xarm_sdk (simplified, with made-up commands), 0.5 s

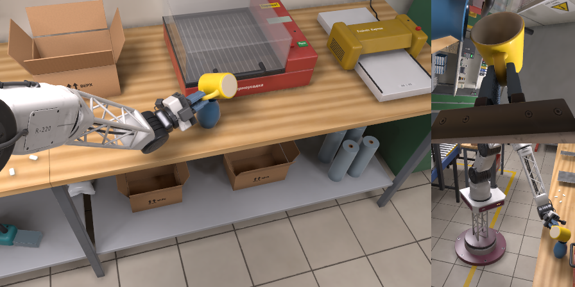R 991 -4 180, 90 -39 17, 7 54 84, 14. Camera 278 -397 981, 57 27 -78, 48 -87 6
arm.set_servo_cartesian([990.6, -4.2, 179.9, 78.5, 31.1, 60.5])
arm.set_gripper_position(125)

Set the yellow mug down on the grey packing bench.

arm.set_servo_cartesian([987.4, -30.6, 186.3, 85.9, 10.1, 63.5])
arm.set_gripper_position(0)
